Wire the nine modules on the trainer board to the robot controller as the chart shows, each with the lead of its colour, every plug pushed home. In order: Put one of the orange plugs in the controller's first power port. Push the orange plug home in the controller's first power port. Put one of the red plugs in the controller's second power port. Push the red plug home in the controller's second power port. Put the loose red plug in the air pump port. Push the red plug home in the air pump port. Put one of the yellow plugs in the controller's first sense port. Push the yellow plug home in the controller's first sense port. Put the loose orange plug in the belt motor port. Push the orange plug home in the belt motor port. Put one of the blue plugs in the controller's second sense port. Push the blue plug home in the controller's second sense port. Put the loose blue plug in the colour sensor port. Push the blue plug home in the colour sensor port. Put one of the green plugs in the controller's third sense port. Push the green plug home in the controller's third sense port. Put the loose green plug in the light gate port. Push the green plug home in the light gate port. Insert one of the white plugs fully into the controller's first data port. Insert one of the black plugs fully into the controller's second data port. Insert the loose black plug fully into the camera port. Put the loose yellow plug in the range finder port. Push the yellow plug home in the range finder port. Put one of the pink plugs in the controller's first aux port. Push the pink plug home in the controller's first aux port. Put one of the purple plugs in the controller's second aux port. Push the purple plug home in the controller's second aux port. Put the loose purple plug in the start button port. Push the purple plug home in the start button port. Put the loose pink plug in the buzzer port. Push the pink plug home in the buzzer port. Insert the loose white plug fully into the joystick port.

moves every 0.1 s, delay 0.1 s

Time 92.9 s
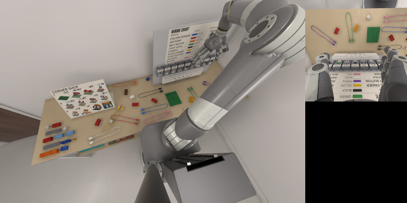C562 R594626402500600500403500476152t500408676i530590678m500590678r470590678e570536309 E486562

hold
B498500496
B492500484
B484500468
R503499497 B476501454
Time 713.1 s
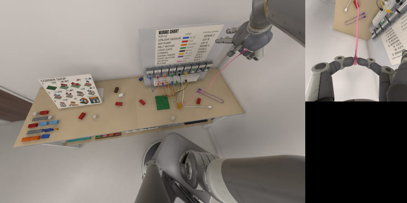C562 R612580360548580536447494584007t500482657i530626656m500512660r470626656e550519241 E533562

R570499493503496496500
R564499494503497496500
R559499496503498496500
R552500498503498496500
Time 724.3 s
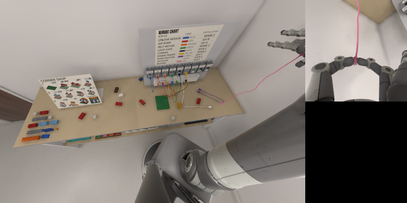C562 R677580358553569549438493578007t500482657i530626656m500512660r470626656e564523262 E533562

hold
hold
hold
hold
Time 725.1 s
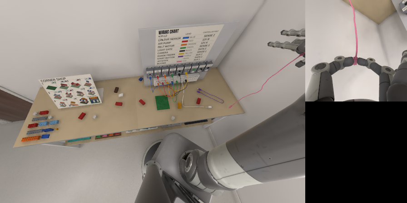C562 R677580358553569549438493578007t500482657i530626656m500512660r470626656e564523262 E533562

hold
hold
hold
hold
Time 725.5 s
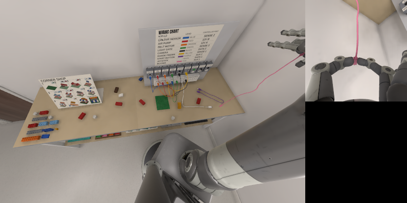C562 R677580358553569549438493578007t500482657i530626656m500512660r470626656e564523262 E533562

R500507502
R499516505
R497530508
R493542510
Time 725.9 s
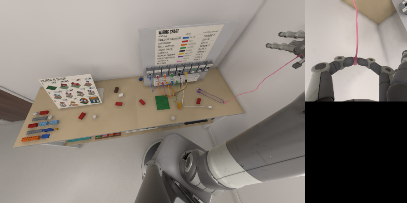C562 R677583359553570549438493578007t500482657i530626656m500512660r470626656e565524263 E533562

R487553512501500500500
R480560515501499501500
R471562519500495501500
R466561521499492502500
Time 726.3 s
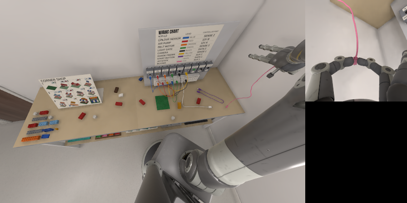C562 R671606364552570549437492578007t500482657i530626656m500512660r470626656e566525268 E533562

R466555520498489503500
R468550519497486504500
R469546519497484504500e531510503
R469545520497482504500e536513503
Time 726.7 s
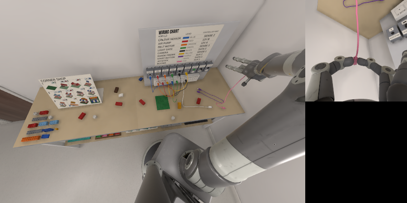C562 R657631373541573554426492567007t500482657i530626656m500512660r470626656e573529272 E533562

R469545521497481504500
R467550522496479504500
R462557525494476504500
R459561527494474504500
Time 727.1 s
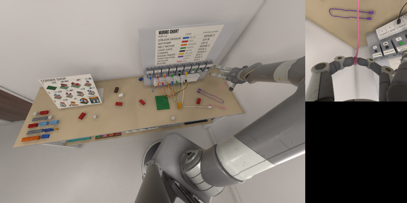C562 R642653383521578558411491544007t500482657i530626656m500512660r470626656e589536276 E533562

R458562528494474504500
R459562527493475503500
R459562527493475502500e516550541
R460560527494476501500e508551542
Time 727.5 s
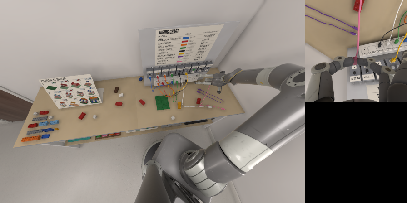C562 R623680395495585552401489509007t500482657i530626656m500512660r470626656e604555289 E533562

R464555526495479500500
R470545526496484500500
R476536527497490500500
R483527525498495499500
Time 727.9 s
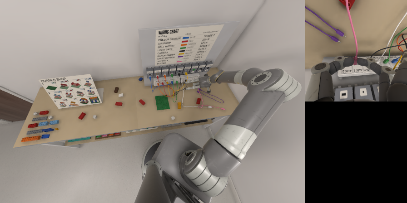C562 R606705406479589541403488478007t500482657i530626656m500512660r470626656e605577306 E533562

R490519522500498499500
R495512517
R497509512
R498505508
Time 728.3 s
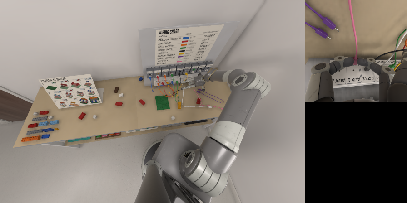C562 R601714416477590538405487473007t500482657i530626656m500512660r470626655e601589315 E533562

hold
hold
hold
R500500501
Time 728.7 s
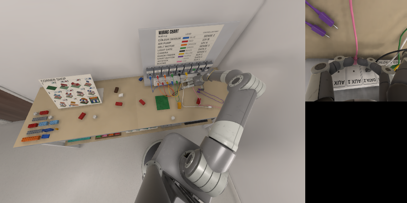C562 R601715418478590538405488473007t500482657i530626656m500512660r470626655e600591316 E533562

R500497504
R499493506500501500500
R499492508
R499494508
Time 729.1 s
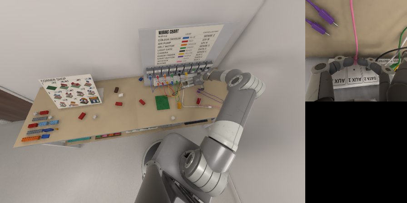C562 R601714419478590539404488473007t500482657i530626656m500512660r470626655e599591316 E533562

R499497505
R500498503
hold
hold
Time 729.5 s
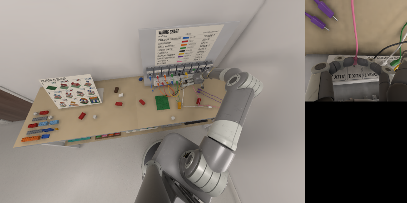C562 R600712422478590539404488474007t500482657i530626656m500512660r470626656e598591317 E533562

hold
hold
hold
R500500500
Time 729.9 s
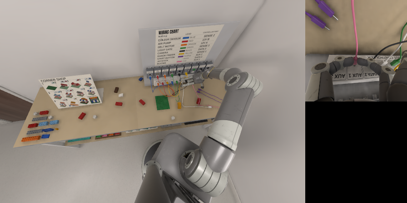C562 R600712422478590539404488474007t500482657i530626656m500512660r470626656e598591317 E533562

hold
hold
R500499500
R499499501
